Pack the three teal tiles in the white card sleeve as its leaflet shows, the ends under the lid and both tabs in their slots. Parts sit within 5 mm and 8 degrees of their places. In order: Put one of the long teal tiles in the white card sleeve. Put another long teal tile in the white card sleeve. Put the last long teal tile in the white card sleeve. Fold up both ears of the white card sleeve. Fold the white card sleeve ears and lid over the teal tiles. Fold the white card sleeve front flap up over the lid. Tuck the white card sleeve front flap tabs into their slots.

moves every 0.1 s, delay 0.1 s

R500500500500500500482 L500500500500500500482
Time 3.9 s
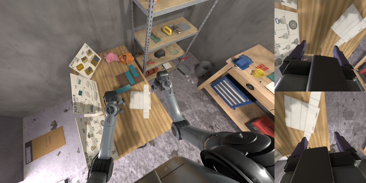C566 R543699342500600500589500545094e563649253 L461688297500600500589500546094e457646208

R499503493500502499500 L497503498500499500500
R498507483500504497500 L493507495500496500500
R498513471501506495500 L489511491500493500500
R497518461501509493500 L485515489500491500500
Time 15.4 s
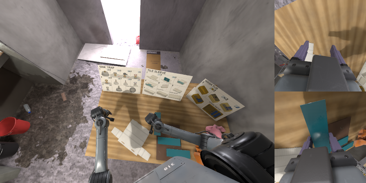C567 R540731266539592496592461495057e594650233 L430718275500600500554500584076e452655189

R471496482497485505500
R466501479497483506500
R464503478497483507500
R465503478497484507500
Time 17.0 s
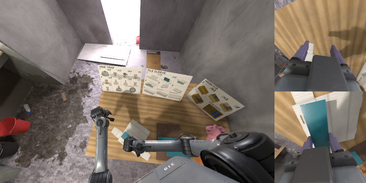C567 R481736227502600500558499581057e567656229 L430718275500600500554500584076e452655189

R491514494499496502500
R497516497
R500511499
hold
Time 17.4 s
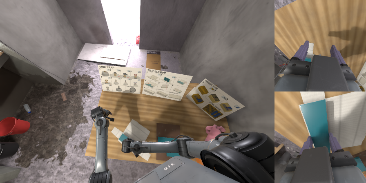C567 R479743225500600500555500583057e564656228 L430718275500600500554500584076e452655189

R500500501
hold
hold
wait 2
R500506500
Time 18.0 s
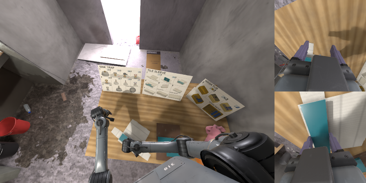C567 R479743225500600500556500583057e564656228 L430718275500600500554500584076e452655189

R501513501
R501514501
R500511501
R500507500
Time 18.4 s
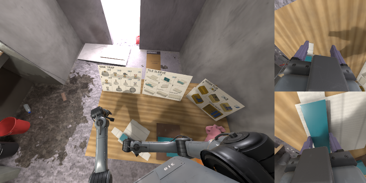C567 R479749226500600500556500583057e562656227 L430718275500600500554500584076e452655189

R500504500
hold
hold
R500499500500500500500
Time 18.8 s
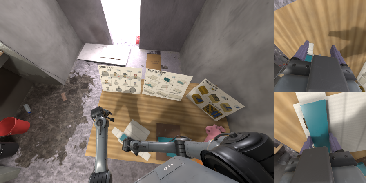C567 R479749225501600498555501583057e561656227 L430718275500600500554500584076e452655189

hold
hold
hold
R500500500500500500519
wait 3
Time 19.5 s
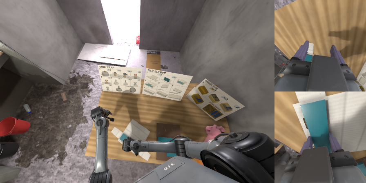C567 R479749226501600498555501583066e561656227 L430718275500600500554500584076e452655189

hold
hold
hold
R500492500501500501500
R501481500
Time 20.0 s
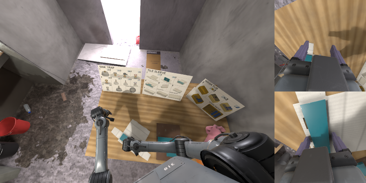C567 R479748226500600499555501583076e562656227 L430718275500600500554500584076e452655189

R508475500501499500500
R517473501501498500500
R532480501500495500500
R545489502500492500500
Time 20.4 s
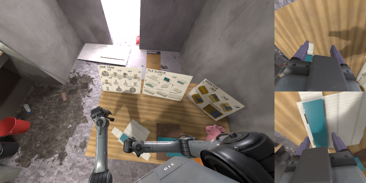C567 R484738226499600500553500585076e574655229 L430718275500600500554500584076e452655189

R553495502500491499500
R554496502500491499500
R554496502500491500500
R554496502500491500500
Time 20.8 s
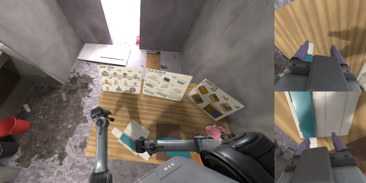C567 R510735227500600500540500592076e596650231 L430718275500600500554500584076e452655189

R554497502500491500500
R553497502500491500500
R554496502500491500500
R554496502500491500500
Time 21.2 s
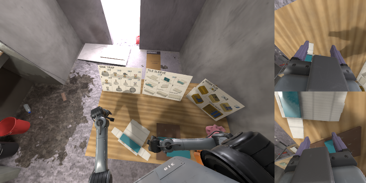C567 R534733228500600500526500596076e616639236 L430718275500600500554500584076e452655189

R554496501500492500500
R553497501500492500500
R550498502500491499500
R546499502500491499500
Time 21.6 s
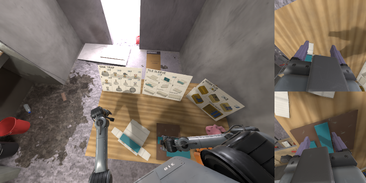C567 R558732229500600500513500599076e629624244 L430718275500600500554500584076e452655189

R531506501500495500500
R515513500
R504511499
R501505500500500500500
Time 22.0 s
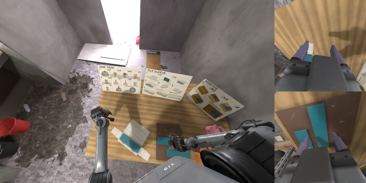C567 R566735229500600500509500600076e632620246 L430718275500600500554500584076e452655189

hold
hold
hold
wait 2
R501510500
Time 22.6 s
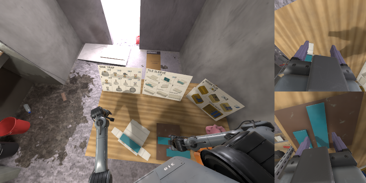C567 R567735229500600500509500600076e632620246 L430718275500600500554500584076e452655189

R502519501e493510499
R501522500
R500520501
R501515500
